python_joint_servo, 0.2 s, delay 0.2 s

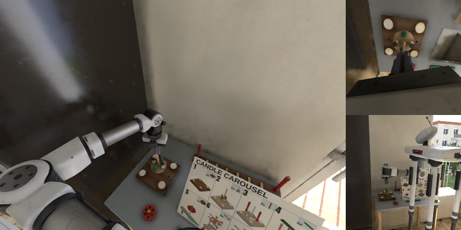R joints -92 98 92 116 83 85 147, 606 242 961, -1 -1 -100, 16 -99 1, 7. Torso joints 682. Base. Camera 252 29 1490, 77 27 -58, 33 -94 0
arm.servo_j([-1.600, 1.711, 1.601, 2.024, 1.447, 1.484, 2.569])
arm.gripper.move(0.007)
torso.move(0.682)
base.move(0.000, 0.000, 0.000)

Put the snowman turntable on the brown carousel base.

arm.servo_j([-1.608, 1.695, 1.628, 2.037, 1.476, 1.465, 2.574])
arm.gripper.move(0.000)
